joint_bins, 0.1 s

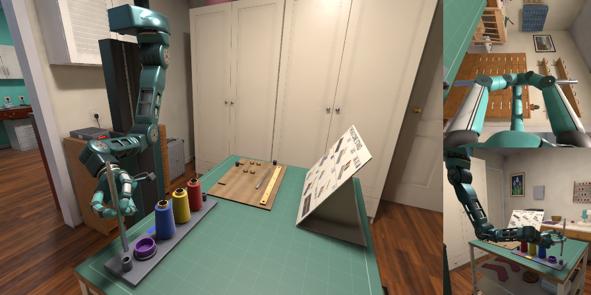R joints 69 20 80 51 -76 -29, 450 -459 178, 89 -45 0, -23 -46 86, 4, tips 0 -7 148, 5 3 148, -16 9 153. Torso joints 761. Base. Camera 838 -670 452, -50 80 -32, 85 53 0

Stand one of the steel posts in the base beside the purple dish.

128 128 125 129 129 126 43 128 128 128 128 128 128 128 128 128 128 128 128 128
